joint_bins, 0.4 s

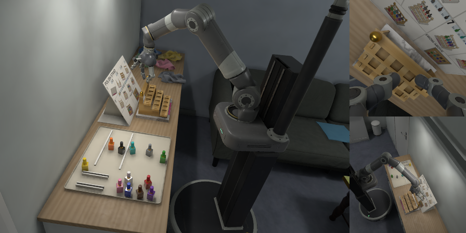R joints 21 40 -33 88 6 65 -19, 501 -442 1010, 2 -6 -100, 50 -86 6, 23, tips 0 -25 175, 30 122 159, 0 22 178, -30 122 159. Torso joints 797. Base. Camera 558 920 1687, -16 -81 -57, -99 10 13

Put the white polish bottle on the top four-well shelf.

85 107 126 175 132 98 167 39 128 128 128 128 129 128 128 128 128 128 129 127 128 128 128 128
